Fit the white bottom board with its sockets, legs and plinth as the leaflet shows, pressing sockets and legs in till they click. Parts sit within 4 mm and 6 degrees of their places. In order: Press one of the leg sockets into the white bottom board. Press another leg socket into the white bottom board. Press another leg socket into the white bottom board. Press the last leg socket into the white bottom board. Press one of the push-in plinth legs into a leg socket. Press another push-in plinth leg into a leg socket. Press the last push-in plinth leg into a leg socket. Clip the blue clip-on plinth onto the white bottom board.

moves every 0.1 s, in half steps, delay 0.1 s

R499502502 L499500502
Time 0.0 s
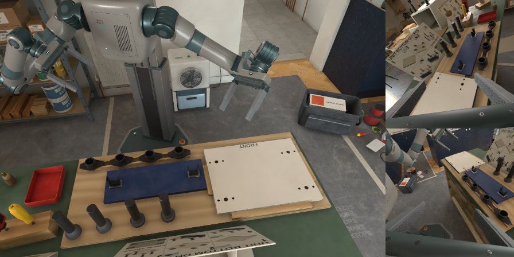C547 R380653471577562487464525410128e277675502 L533665420450558436441531574128e555682526

R500498503 L499496502
R500486503e501484498 L500486503e500484500
R500470503e500466500 L500470503e500468500
R499452502e498450499 L500452503e500452500
R498440503e499438494 L498438503e505442496
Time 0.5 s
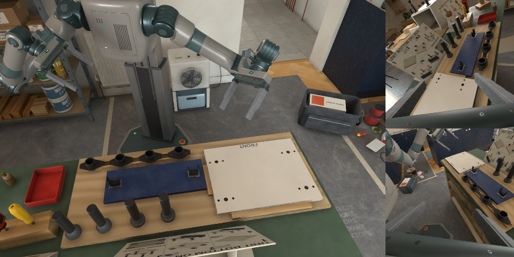C547 R380651471577562487464525410128e277672502 L533663420449558436441531574128e555680526

R498438503e499438492 L499436502e505440496
R500442503e500442493 L499440502e504442498
R500448503e500446497 L500448503e500446500
R500448503e500444497 L499448504e500446500
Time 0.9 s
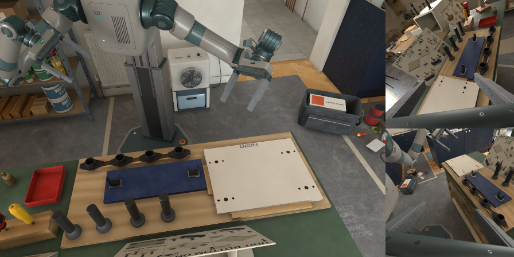C547 R380639471577562487464525410128e277660501 L533651420450558436441531574128e556668526

R500450503e500446500 L499450504e500448500
R499450502e500448500 L498450503e500448500
R499448502e500446500 L499448502e500446500
R498450503e499448502 L499448502e500446500
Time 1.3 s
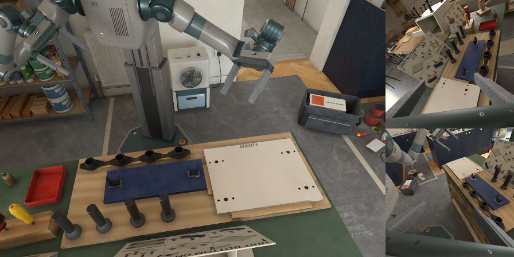C547 R380630471577562487464525410128e277651501 L533642420450558436441531575128e555659526

R499456504e501454506 L499456502e498450503
R499472504e501468508 L500472503e495464504
hold
L500496503
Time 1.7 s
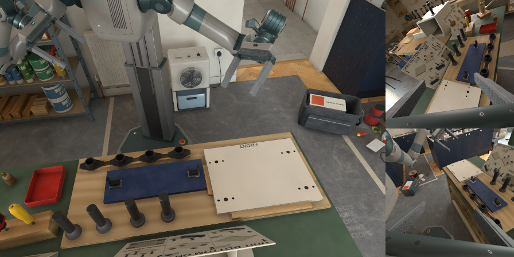C547 R380624471577562487464525410128e277646502 L533636420449558436441531575128e555653526

hold
hold
B500503503
B500512512
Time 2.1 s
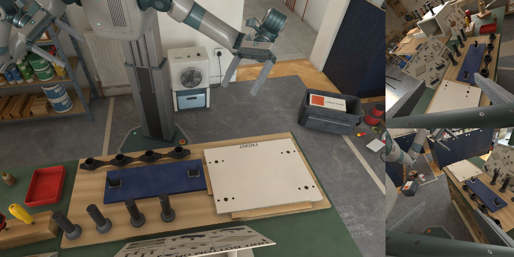C547 R380623471577562487465525410128e277645502 L533635420450558436441531574128e555652526

B499524525
B498536537
B498546547
B497553554
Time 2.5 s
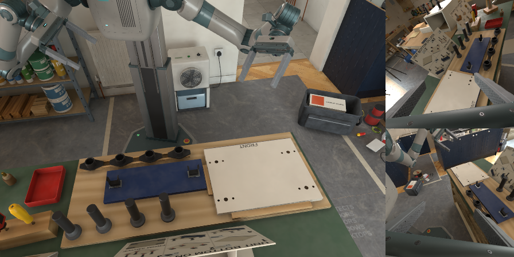C547 R399623466578562494473525407128e290645491 L556635429456558432435531569128e566652534

B497557558
B496558559
B496555557
B497550552
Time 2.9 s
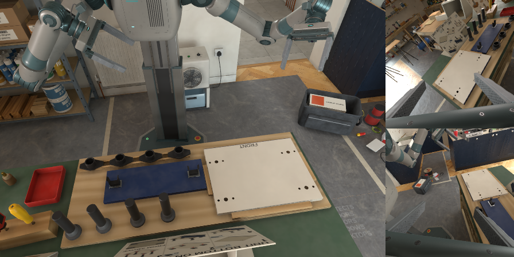C547 R441623460578562508489525404128e328645466 L602635451468558425424531556128e592652556

B498542544
B499532533
B499520521
hold
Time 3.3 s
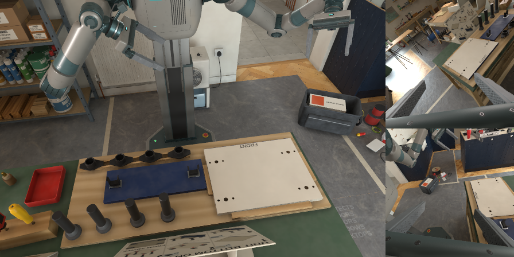C547 R470623461576563517501525403128e359645452 L630636472477558422417531547128e609652577

hold
hold
hold
hold
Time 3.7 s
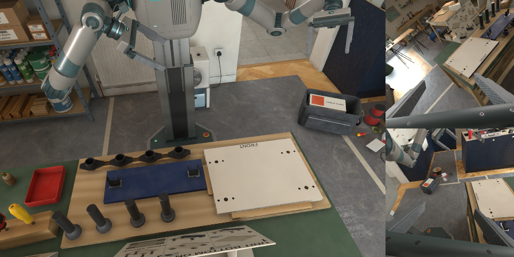C547 R469623461576562517502525403128e362645451 L630635473478558421417531546128e610652579

hold
hold
hold
R498506499498500499460 L494500501498502499460
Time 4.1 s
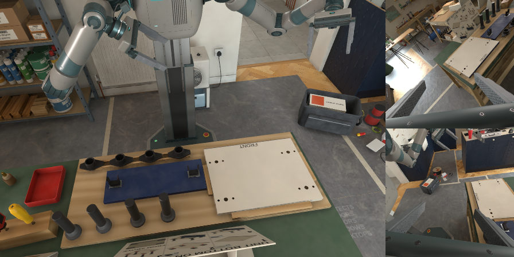C547 R470623461576562517502525403128e363645450 L631635473478558421417531546128e610652579

R505514496497500498460 L491504499498504496460
R514536488494502495460 L480508493494512491460
R521558478491502491480 L465512487489522485476
R530586465487504488500 L447518481484534478500
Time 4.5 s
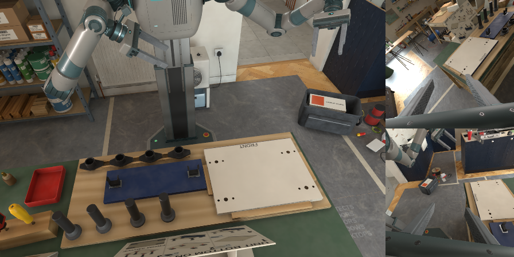C547 R472626460577561516502523403068e363647452 L629636472477557421420535549070e610653579

R538606458482506484500 L436522476480542473500
R542620456478508482500 L427526475476548468500
R539626459477510481500 L421528473475550467500
R533630465472510480500 L413530470471554465500
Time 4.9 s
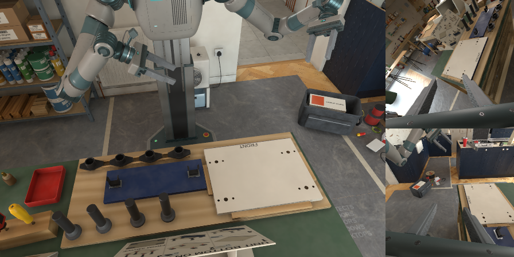C547 R478644453583555508501513401068e363662465 L619640468466552422441553561068e607658577

R527630473471512479500 L407532468471558462500
R519628484468514477500 L403536467468562459500
R509622494469516475500 L399538469466564458500
R495614506469516475500 L396540469464566457500e487530453
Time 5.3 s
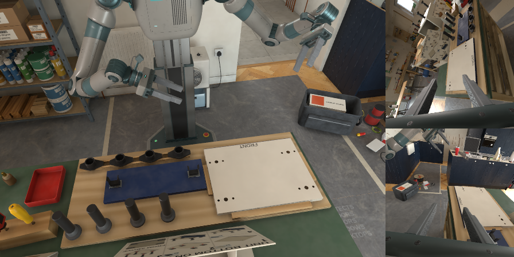C547 R483665448590544495495497400068e362677489 L603645462451548427477573564068e604663572

R484604515469518475500 L393540470463568456500e490526449
R472590522470518476500 L393542470462568453500e493522445
R464578526475520477500 L395544471462568453500
R456564527481520479500 L397546472461568455500
